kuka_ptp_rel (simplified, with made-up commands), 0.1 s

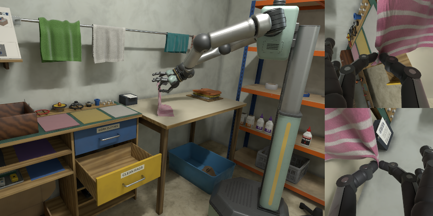R joints 64 22 -91 49 -11 -9 84, 841 -126 969, 75 31 -58, 55 20 81, 0, tips 0 -10 144, 23 78 145, 0 6 145, -23 78 145. L joints 71 22 -107 81 -27 -62 143, 713 117 966, 80 17 -58, -53 -25 -81, 0, tips 0 10 145, 23 -82 143, 0 -8 146, -23 -82 143. Torso joints 899. Base. Camera 84 1497 1286, 39 -88 -29, -91 -42 6

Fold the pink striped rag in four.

R: PTP_REL {A1 -0.02, A2 0.21, A3 0.59, A4 0.39, A5 -0.37, A6 -0.25, A7 -0.35}
L: PTP_REL {A1 0.18, A2 0.13, A3 0.10, A4 0.33, A5 -0.49, A6 -0.09, A7 0.34}
SET_torso({t1 -9.5})
